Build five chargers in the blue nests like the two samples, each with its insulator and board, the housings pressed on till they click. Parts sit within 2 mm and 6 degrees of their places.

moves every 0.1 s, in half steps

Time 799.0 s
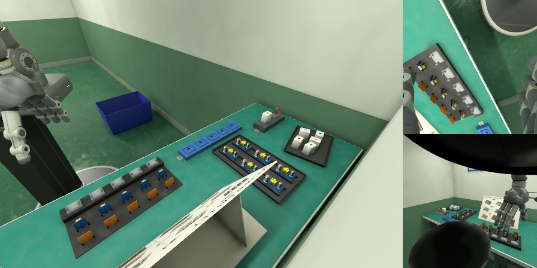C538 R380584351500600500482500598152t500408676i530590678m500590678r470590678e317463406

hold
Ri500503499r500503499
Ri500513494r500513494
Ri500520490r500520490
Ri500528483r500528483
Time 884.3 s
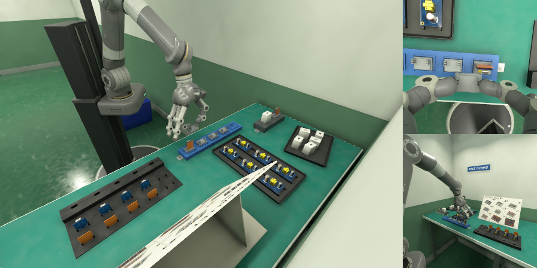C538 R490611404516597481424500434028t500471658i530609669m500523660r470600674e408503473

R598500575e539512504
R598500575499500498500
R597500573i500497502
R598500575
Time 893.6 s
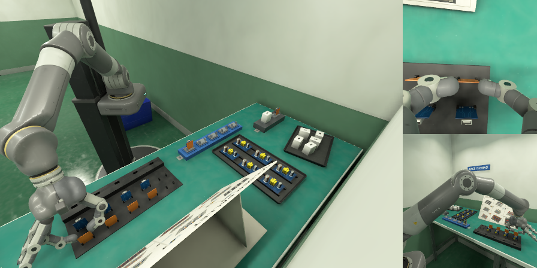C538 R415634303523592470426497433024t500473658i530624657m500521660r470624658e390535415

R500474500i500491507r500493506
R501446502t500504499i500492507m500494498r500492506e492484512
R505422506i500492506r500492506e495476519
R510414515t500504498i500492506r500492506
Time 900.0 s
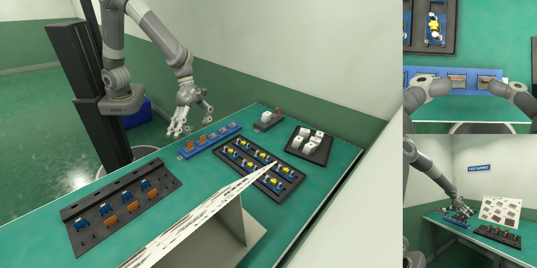C538 R491612399525590466423497436046t500465658i530624657m500534660r470624657e406502476

R424484420t500499500i500501499
R416498411501500502500
R413498411502498503500r500502498
R414498412i500502498
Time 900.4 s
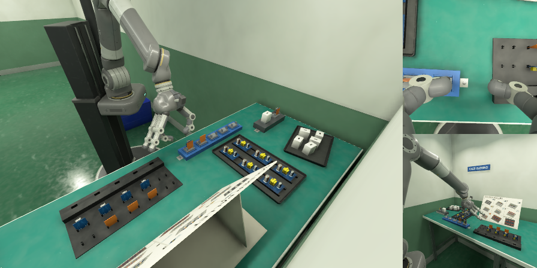C538 R472611380524592468424497435047t500464658i530623659m500534660r470623659e401501471

R414500412502500503500
R413500411502500503500e485508456
R413502411502500503500
R413500411501500502500
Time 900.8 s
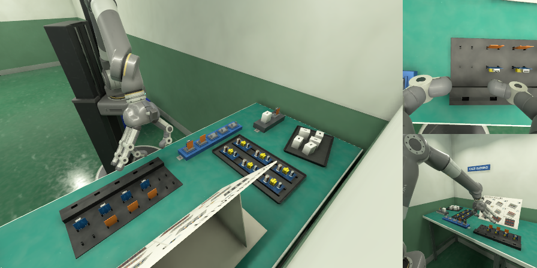C538 R453611360522593470424497435047t500464658i530623659m500534660r470623659e398503462

R415500412501498502500
R413500411502498503500
R413500411502500503500
R414500412501500502500
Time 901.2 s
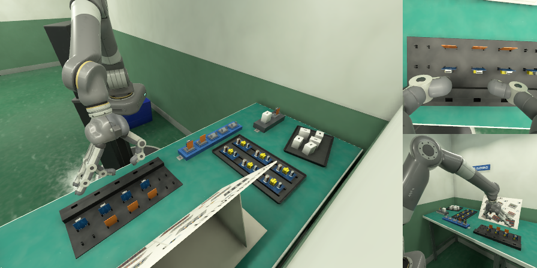C538 R433611340521594472425497434047t500464658i530623659m500534660r470623659e396508449

R414500412501500502500
R413500411501500502500
R416506414501498502500
R423524423501498502500
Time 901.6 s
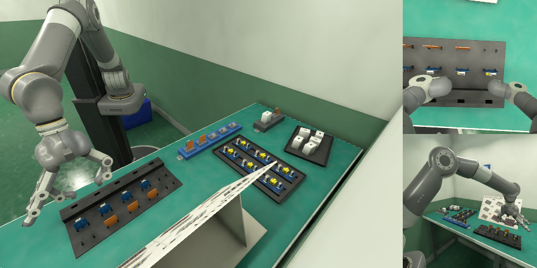C538 R414612321520595474426497433047t500464658i530623659m500534660r470623659e392516434

R436544433501500502500
R461560457e483540453
R481566479e486528470
R493556495
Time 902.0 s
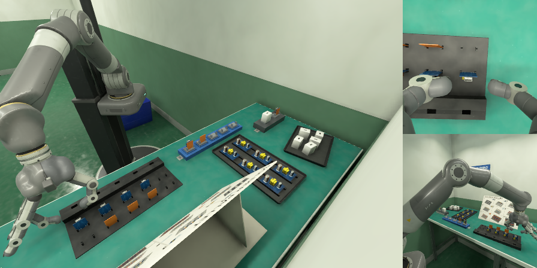C538 R406626312520595475426498433047t500464658i530623659m500534660r470623659e388526423

R500542500498500501500
R501522502
hold
hold
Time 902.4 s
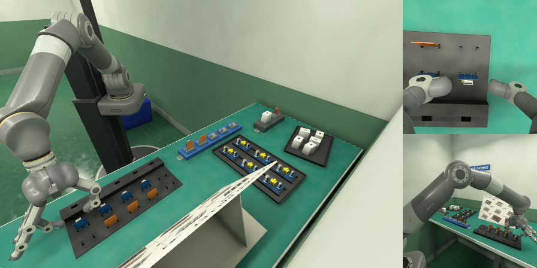C538 R406630312519595475426497433047t500464658i530623659m500534660r470623659e388527421

hold
hold
R500510500t500504500i500502498m500496500r500502498
R498518501500502500500
R498520501m500495500
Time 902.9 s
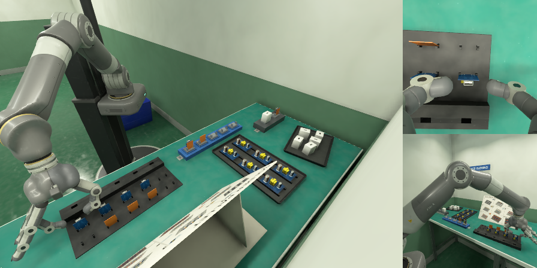C538 R406632313519595475426497433042t500466658i530622659m500532660r470622659e388528421

R500516500t500506500m500495500
R500510500m500495500
Rt500505500m500495500
Rm500495500
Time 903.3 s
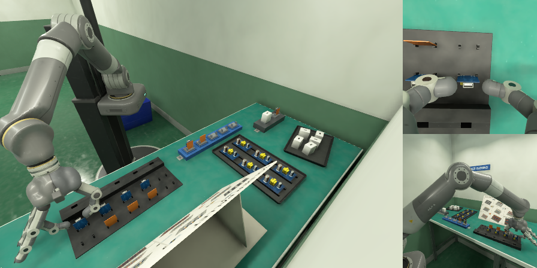C538 R406634312519595475426497433031t500471658i530622659m500526660r470622659e388529420

Rt500503500m500495500
R500502500t500503500m500495500
Rt500503500m500495500
Rt500504500m500495500
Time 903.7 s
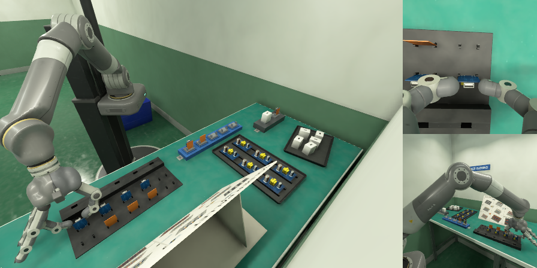C538 R406635312519595475426497433024t500474659i530622659m500521661r470622659e388529420

Rt500501498i500502498m500497498r500502498
R500496500t500502497i500498502m500495496r500498502
R500474500i500495504r500495504
R501446502t500504498i500493505m500493497r500493505
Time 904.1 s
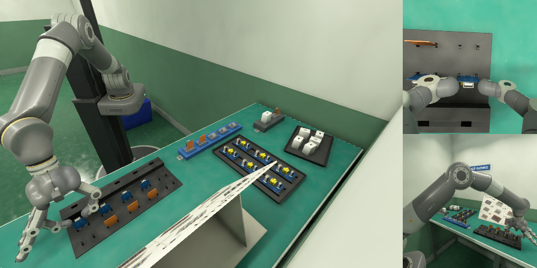C538 R406632312519595475426497433024t500473658i530619662m500521660r470619662e388528421

R504422505i500494505m500494498r500494505
R510414510
R533426535501500502500i500500499r500500499
R559444561501500504500
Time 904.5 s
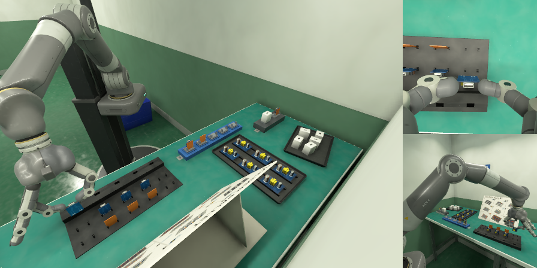C538 R410615316519595475425497433024t500473658i530611668m500521660r470611668e390521428

R576468580
R583490588501502504500i500503498r500503498
R584500589
R587500589502500503500
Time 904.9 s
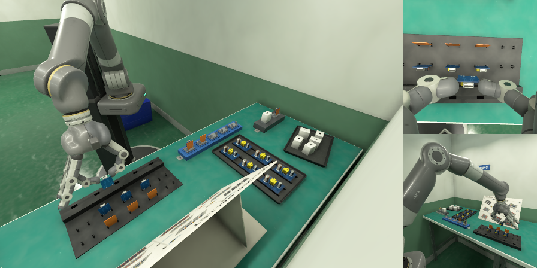C538 R427611335516595474425495434024t500473658i530608670m500521660r470608670e397511443

R584500589504500505500e518474552
R586500588e517478550
R586500588501502504500e519482549
R587500589501502504500
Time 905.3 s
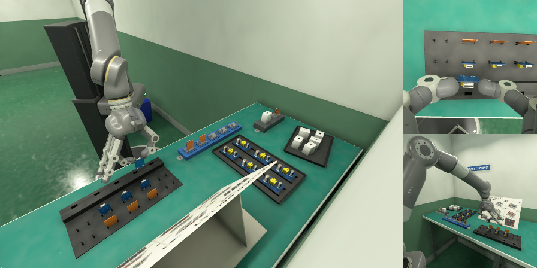C538 R446611355513596475424493435024t500473658i530609669m500521660r470609669e401506455

R584500589501500504500
R584500589502500503500
R586500588504502505500
R586500588
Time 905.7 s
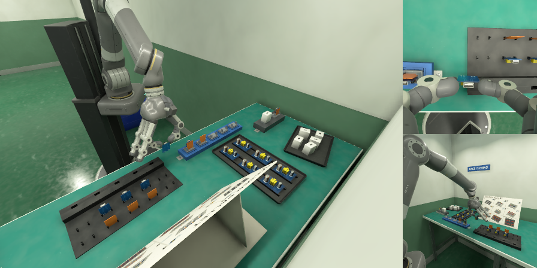C538 R465611375510596475424491436024t500473658i530609669m500521660r470609669e405504464

R586500588501500504500
R583500588
R580502584501500502500
R572504578502500503500
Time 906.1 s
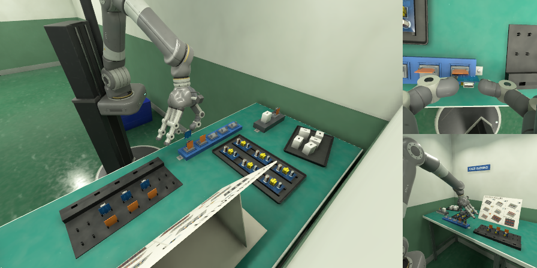C538 R484611394507597476424490436024t500473658i530609669m500521660r470609669e411504470

R562508565
R552514553
R532524533500500500500
R515528516
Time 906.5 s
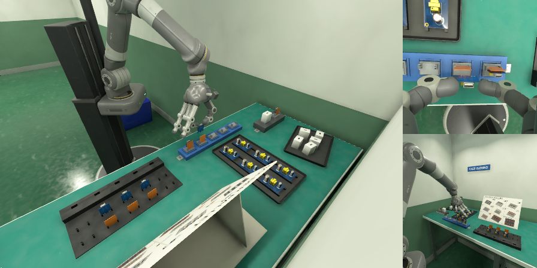C538 R495615406506597476424489436024t500473658i530609669m500521660r470609669e417506472

R504518505
R501506502
hold
hold
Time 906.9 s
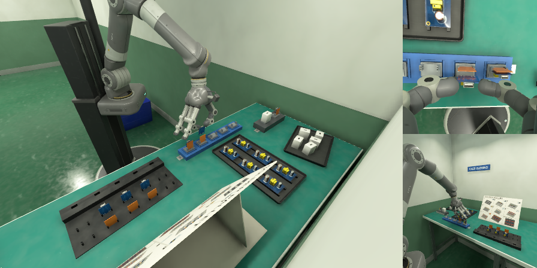C538 R496617407506597476424489436024t500473658i530609669m500521660r470609669e418507472

R500512500495500497500
R501526502489502493500
R501526502491502495500
R500520500
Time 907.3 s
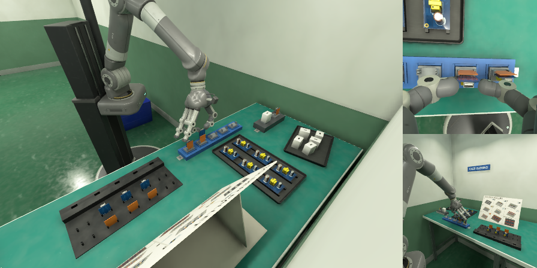C538 R496621407509595471423488438024t500473658i530609669m500521660r470609669e418506474

R500514500
R500510500
R500506500
R500504500
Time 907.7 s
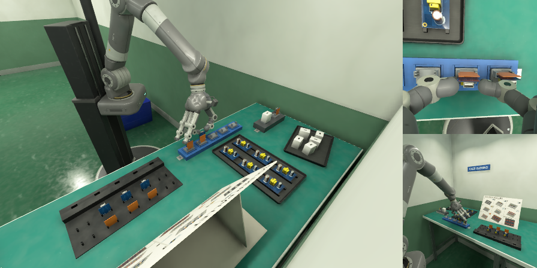C538 R496624407509595471423488438024t500473658i530609669m500521660r470609669e419507473

R501502502
R501502502e499502493
R500504500
hold
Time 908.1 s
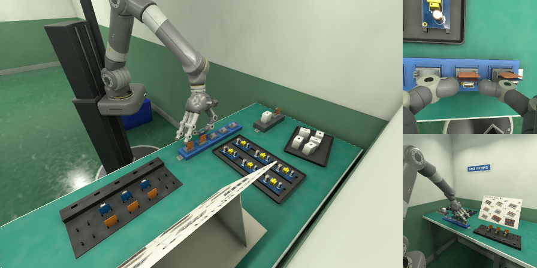C538 R496625407509595471423488438024t500473658i530609669m500521660r470609669e419507472

hold
Rt500504499m500493497
R500500500
hold
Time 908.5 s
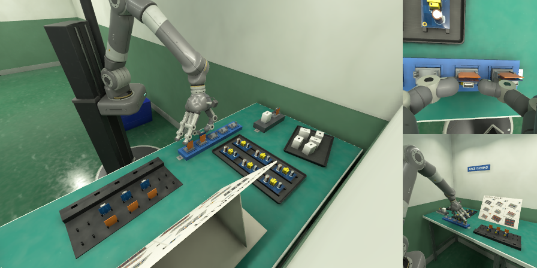C538 R496625407509595471423488438024t500473658i530609669m500521660r470609669e419507472

hold
R497506500505500496500
R495510497508500491500
R496508495507500492500
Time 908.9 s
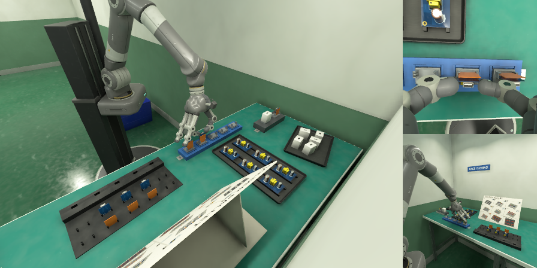C538 R496626406512596473422492437024t500473659i530609669m500521660r470609669e418507471

R498504497503500495500
hold
R497500500502500499500
hold
